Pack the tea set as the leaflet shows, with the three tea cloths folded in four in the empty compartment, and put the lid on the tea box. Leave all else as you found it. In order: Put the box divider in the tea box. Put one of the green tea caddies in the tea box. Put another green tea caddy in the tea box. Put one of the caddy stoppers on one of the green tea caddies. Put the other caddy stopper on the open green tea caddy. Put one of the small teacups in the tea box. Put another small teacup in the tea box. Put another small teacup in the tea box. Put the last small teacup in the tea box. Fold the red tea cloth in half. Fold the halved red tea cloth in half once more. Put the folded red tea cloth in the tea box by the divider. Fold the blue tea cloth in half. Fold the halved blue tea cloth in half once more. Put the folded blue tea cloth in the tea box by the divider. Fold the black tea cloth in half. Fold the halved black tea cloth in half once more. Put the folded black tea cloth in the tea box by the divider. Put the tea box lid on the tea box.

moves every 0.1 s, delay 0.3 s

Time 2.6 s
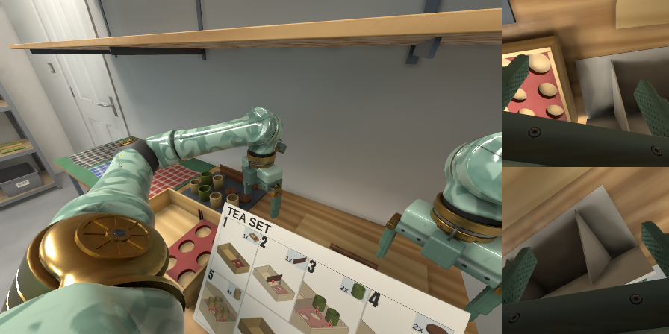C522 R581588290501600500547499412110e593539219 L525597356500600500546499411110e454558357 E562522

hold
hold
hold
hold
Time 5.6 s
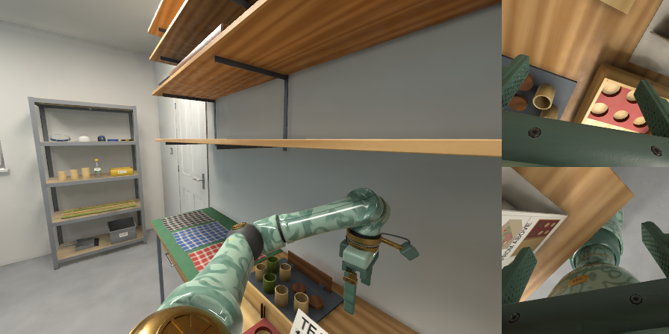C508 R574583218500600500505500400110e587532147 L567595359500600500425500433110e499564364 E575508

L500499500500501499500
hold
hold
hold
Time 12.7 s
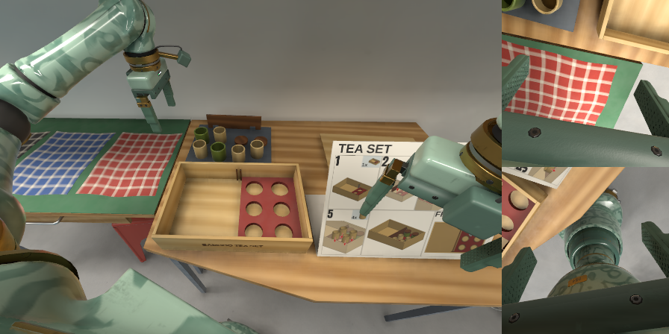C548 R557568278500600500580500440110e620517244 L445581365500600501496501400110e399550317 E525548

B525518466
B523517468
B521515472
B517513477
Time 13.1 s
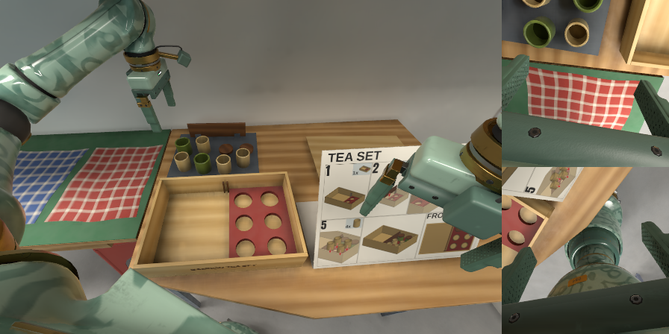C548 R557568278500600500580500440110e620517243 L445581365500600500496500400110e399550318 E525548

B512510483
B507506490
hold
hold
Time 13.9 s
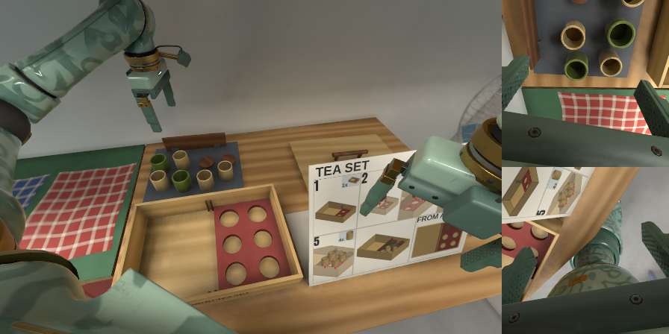C548 R557568278500600500580500440110e620517244 L445580365500600501496501400110e398550315 E525548

L501507506500499500484
L503514512500498500500
L504521518500497500484
L504527523500496500500
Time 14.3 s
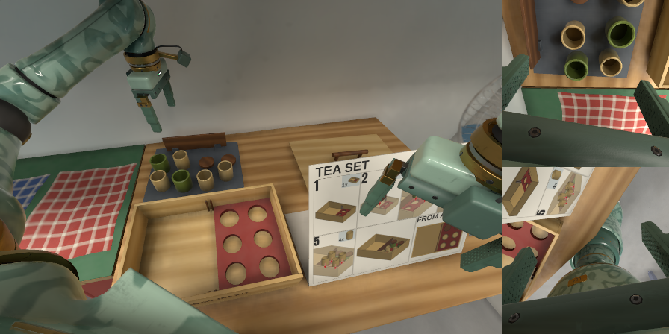C548 R557568278500600500580500440110e620517244 L445581366500600501497501400094e399551316 E525548

L505530526500495500484
L505531527500495500500
L505532527501495500484
L506532528501495500500
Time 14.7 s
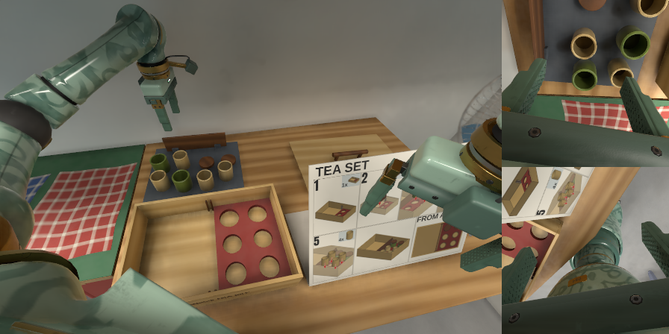C548 R557568278500600500580500440110e620517243 L446591374500600500502500400064e405557319 E525548

L506531527501495500488
L505528524501496500500
L504524520501497501496
L502517515501498501500
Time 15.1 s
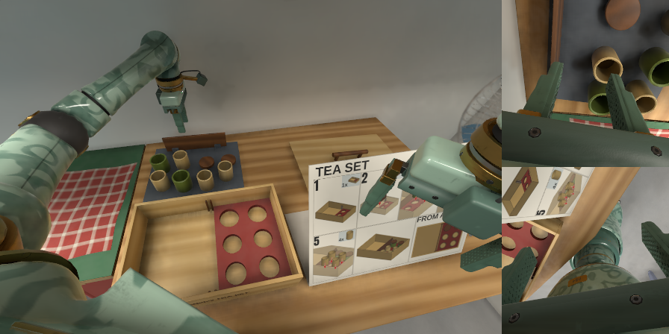C548 R557568278500600500580500440110e620517243 L449604386500600499509499400034e417564324 E525548

L502510510501498500500
L501504505
hold
hold
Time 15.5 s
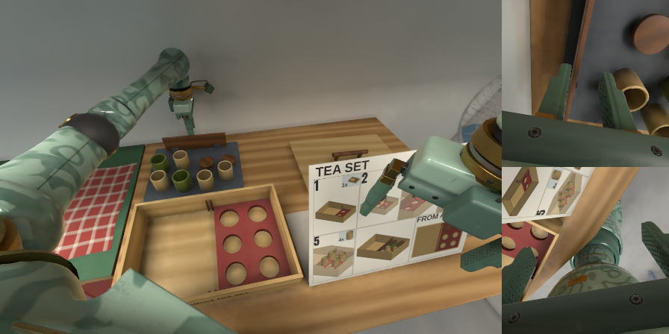C548 R557568278500600500580500440110e620517243 L450614394500600499513499401030e426566326 E525548

hold
hold
hold
hold
hold
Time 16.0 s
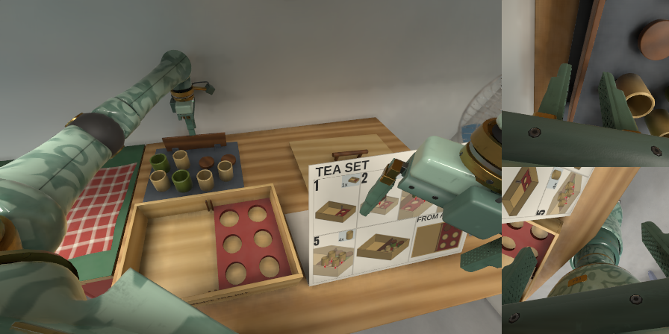C548 R557568278500600500580500440110e620517243 L450614395500600500514500401030e426566326 E525548

L500499500
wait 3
L500502499
L500505499500500500497
L499511500
L499515500
L500519500
L500520500
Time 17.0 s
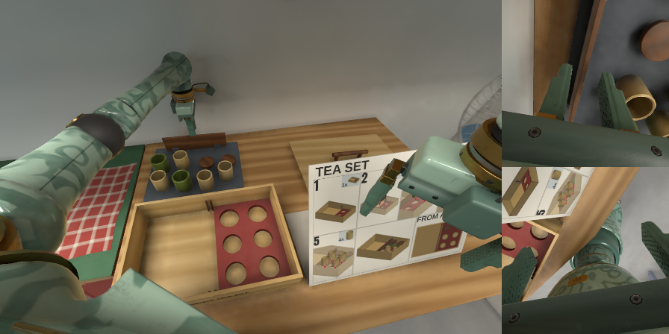C548 R557568278500600500580500440110e620517243 L450617395500600500514500401027e427567326 E525548

L500519500
L500515500500500500497
L500510499
L500506499
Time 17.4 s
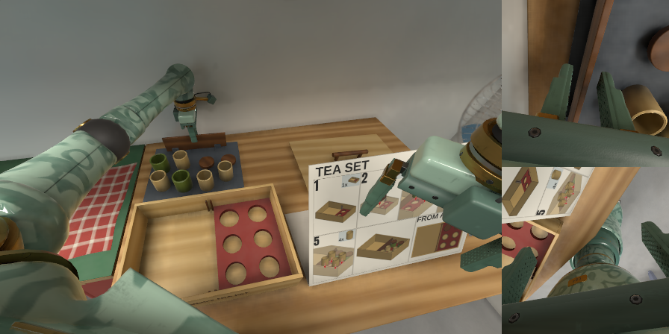C548 R557568278500600500580500440110e620517243 L450625395500600500514500401027e429569326 E525548

hold
L500501500
hold
hold
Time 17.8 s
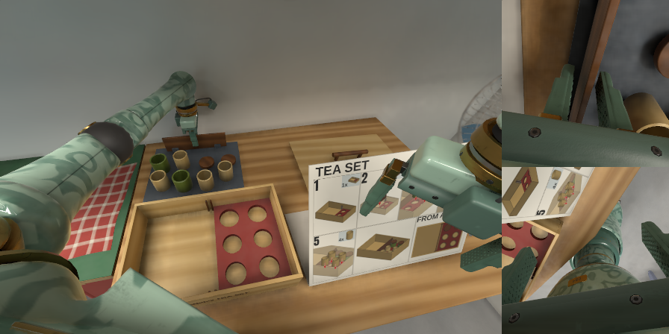C548 R557568278500600500580500440110e620517243 L450628395500600500514500401024e429570325 E525548

hold
hold
L500499499500500500476
hold
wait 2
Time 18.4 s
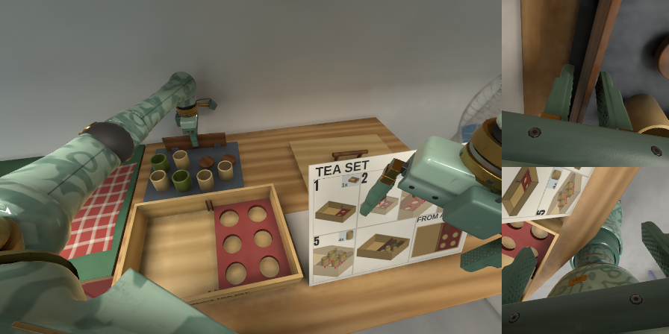C548 R557568278500600500580500440110e620517243 L450628395500600500514500401019e430571325 E525548

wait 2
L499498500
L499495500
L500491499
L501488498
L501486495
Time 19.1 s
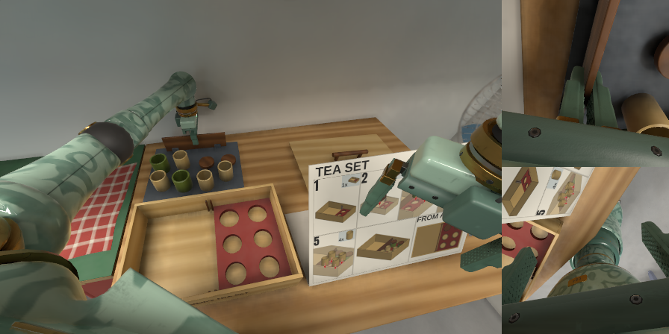C548 R557568278500600500580500440110e620517243 L450628395500600500514500401005e429570325 E525548

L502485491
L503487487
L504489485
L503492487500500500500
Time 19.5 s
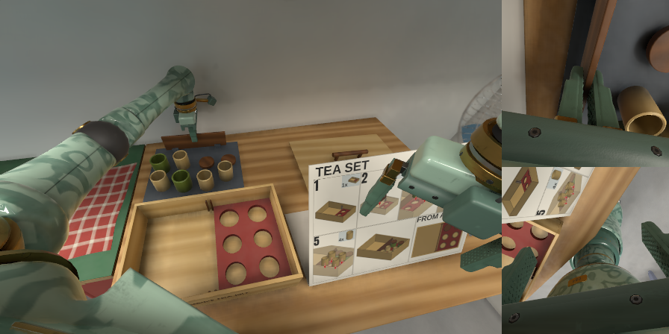C548 R557568278500600500580500440110e620517243 L451622393500600500514500401009e426570325 E525548

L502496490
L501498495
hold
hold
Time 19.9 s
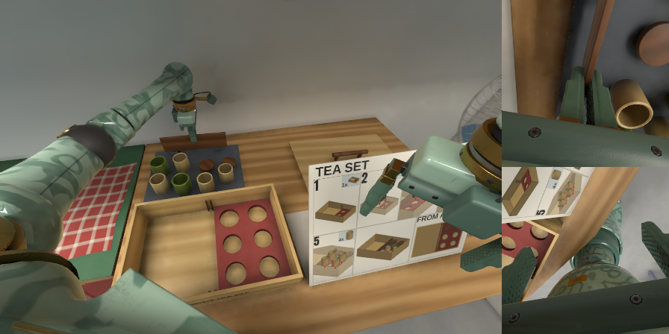C548 R557568278500600500580500440110e620517243 L452620388500600500514500401005e420570323 E525548

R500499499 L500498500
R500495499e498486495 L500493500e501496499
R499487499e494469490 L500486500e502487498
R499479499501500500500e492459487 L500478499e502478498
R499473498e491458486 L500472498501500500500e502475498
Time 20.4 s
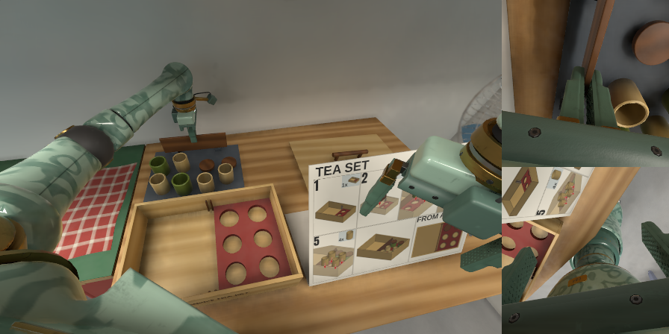C548 R557568278500600500580500440110e620515243 L452619388500600500514500401005e420570323 E525548

R500474498e492463489 L500474499e503476497
R500476499e493467491 L500477500e505476497
R501478500e494470493 L500478500e505476498
R500479500e494471494 L500478499e505477498
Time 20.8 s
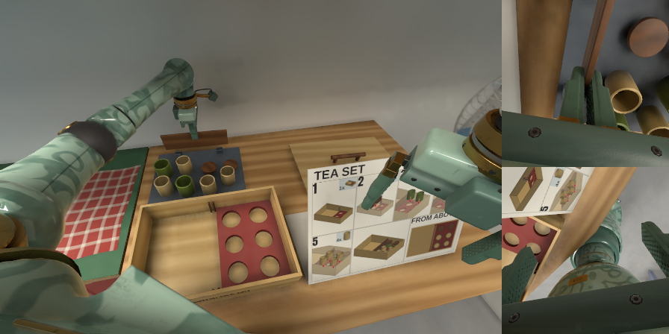C548 R558566280500600500580500440110e617506240 L453617390500600501514501401005e423568324 E525548

R500479500e494471494 L500479499e506478498
R500479500e494471495 L500480499e506478498
R501482500e494472496 L500482500e507478498
R500488500e495477497 L500488500500500500500e507483498
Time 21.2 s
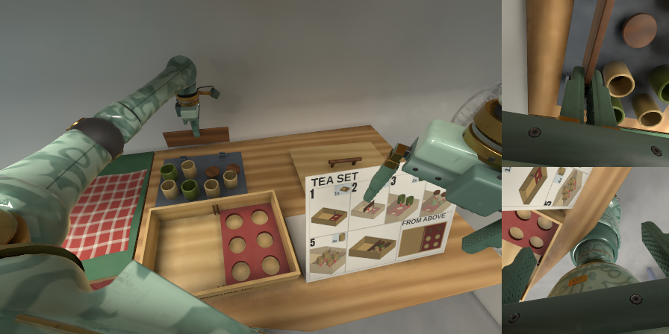C548 R559566283500600500580500440110e616503240 L455617393500600501514501401005e426567326 E525548

Re496487499 Le504494499
L500500499
R500500500
hold
